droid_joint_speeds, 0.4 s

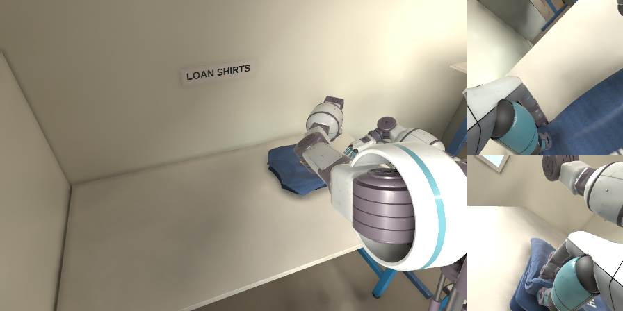R joints 51 32 -36 73 103 -85 -86, 675 -140 73, -6 38 -92, -21 90 38, 4, tips 22 48 151, 31 72 154, 6 73 154. L joints 76 -3 -55 41 45 -69 -44, 879 -95 71, 14 41 -90, -29 89 36, 1, tips 18 -48 152, 25 -70 154, 5 -69 154. Torso joints 539. Base. Camera -295 546 959, 78 -10 -62, -13 -99 -1

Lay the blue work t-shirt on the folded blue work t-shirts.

[0.00, 0.00, 0.00, -0.01, 0.00, -0.01, -0.02, 0.91, -0.011, -0.096, 0.043, 0.002, 0.063, 0.027, -0.001, 0.032, 0.016, 0.02, -0.01, -0.04, -0.04, 0.03, 0.03, 0.00, 0.94, -0.011, 0.102, 0.043, 0.001, -0.069, 0.028, -0.001, -0.039, 0.014, 0.000, 0.000, 0.000, 0.000]
